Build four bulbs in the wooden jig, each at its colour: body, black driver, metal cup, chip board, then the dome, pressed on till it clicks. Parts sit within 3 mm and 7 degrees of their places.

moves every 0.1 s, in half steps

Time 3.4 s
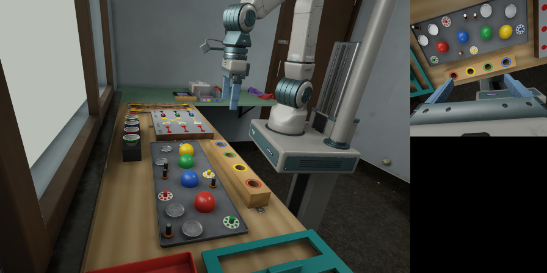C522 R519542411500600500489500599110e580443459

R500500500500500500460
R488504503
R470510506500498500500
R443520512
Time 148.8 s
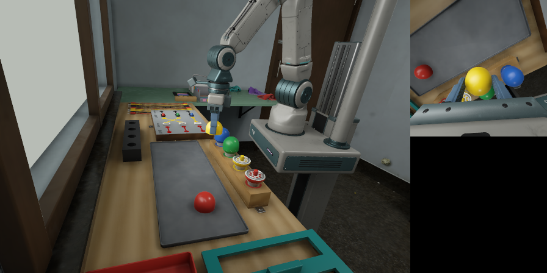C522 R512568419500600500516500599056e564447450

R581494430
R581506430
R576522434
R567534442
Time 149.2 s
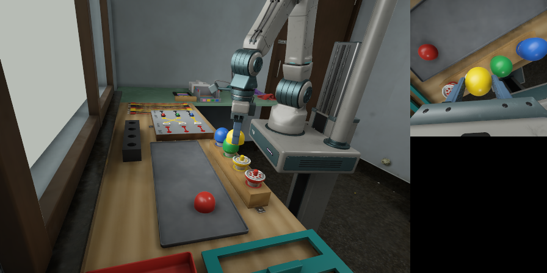C522 R528571404500600500516500599056e570446447

R546540461
R524538481
R508524494
hold
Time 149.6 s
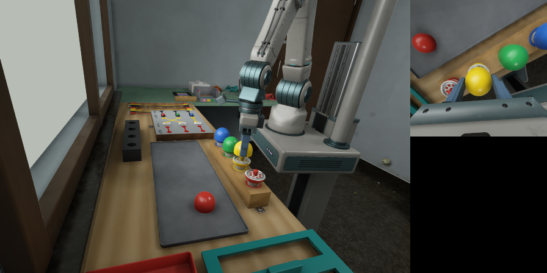C522 R533577400500600500516500599056e568448441

hold
hold
R498510501
R500520500
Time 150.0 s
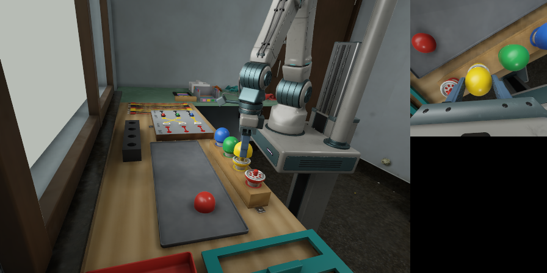C522 R533578400500600500516500599056e567449441

R500528500
R500526500
R501516502
R501506502
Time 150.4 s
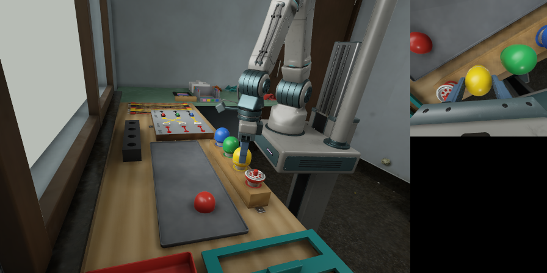C522 R533582400500600500516500599056e564450438

hold
hold
R500500500500500500514
hold
hold
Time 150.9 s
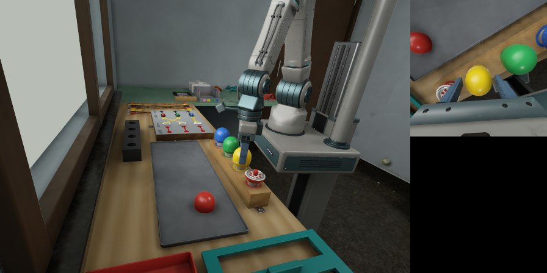C522 R533583400500600500516500599070e564450437

hold
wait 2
R500484500
R500466500
R500452500
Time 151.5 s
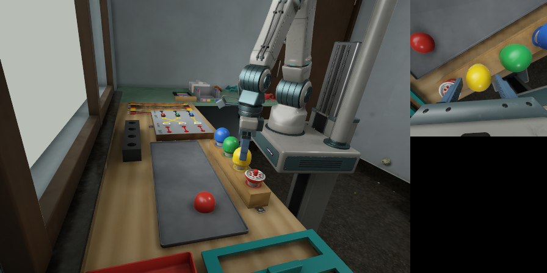C522 R533578400500600500516500599070e566449440

R498452501
R498468501
hold
hold
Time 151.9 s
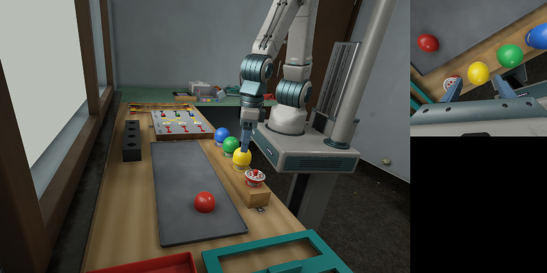C522 R533572401500600500516500599070e570447444

R500502500500500500460
R500500500500500500460
R500500500500500500460
R500500500500500500470
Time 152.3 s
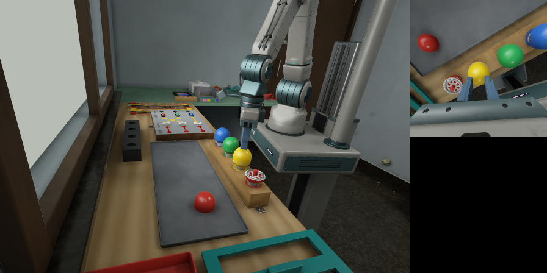C522 R533573400500600500516500599009e570447444

hold
hold
R500502500
R500508500
R500514500
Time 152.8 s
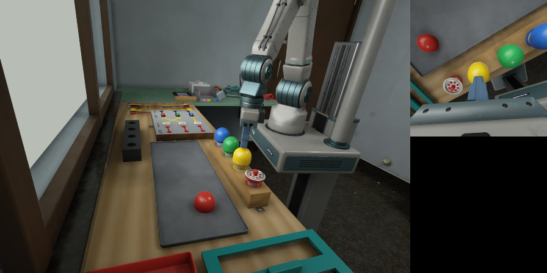C522 R533573400500600500516500599000e570447444

R500516500
R500520500
R500526500
R501530502
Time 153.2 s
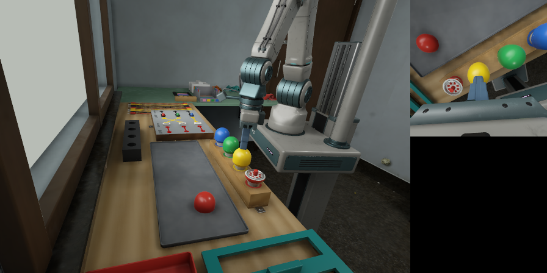C522 R533574400500600499516501599000e569448443

R501530502
hold
hold
R501510502
